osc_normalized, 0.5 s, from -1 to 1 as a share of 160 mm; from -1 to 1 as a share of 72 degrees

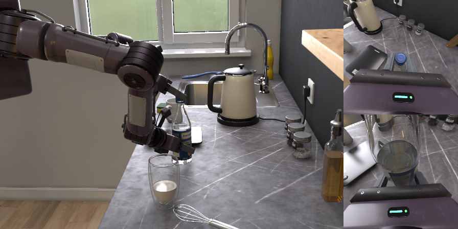R 570 -227 51, 85 6 -52, 7 -100 0, 65. L 562 -227 239, 78 -21 -59, -26 -96 0, 30. Camera -281 -1250 621, 59 74 -32, 78 -63 -4

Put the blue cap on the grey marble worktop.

[0.000, -0.001, 0.000, 0.000, 0.000, 0.000, -0.01, -0.002, 0.003, 0.033, 0.002, 0.003, 0.046, 1.00]
